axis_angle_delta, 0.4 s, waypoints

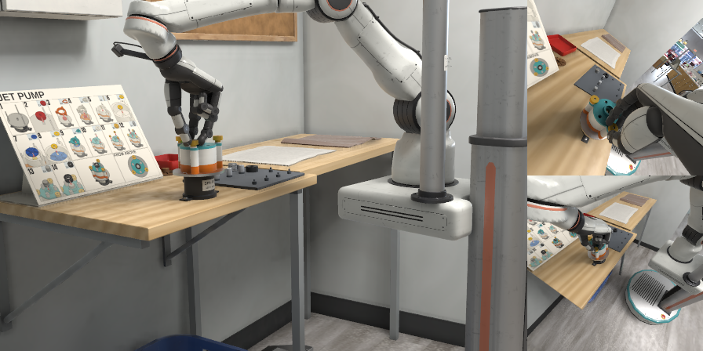R 401 451 1004, 2 -2 -100, 16 -99 3, 9, tips 18 51 175, 35 78 177, 6 86 179, -14 61 79, -31 59 72. Base. Camera -777 1357 1174, 71 -68 -18, -70 -72 -2

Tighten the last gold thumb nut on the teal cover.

position: -0.2 0.0 0.0; rotation: 0.02 0.06 -1.00 8.2; gripper: 0.1; thumb: 0.8 3.0 -1.2; index: -0.4 -1.2 -0.5; middle: 0.2 -2.5 -1.3; ring: 0.0 0.0 0.0; little: 0.0 0.0 0.0
base: 0.0 0.0 0.0
